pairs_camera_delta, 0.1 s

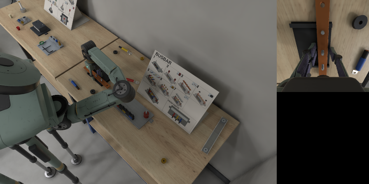R -280 -109 1374, 0 58 82, -71 58 -41, 40. Base. Camera 1086, 0 -58 -82

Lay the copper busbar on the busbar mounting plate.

position x=+0 y=+0 z=+0 rotation rx=+0.0 ry=+0.0 rz=+0.0 grip=-23 | base forward=+0 left=+0 turn_left=+0.0
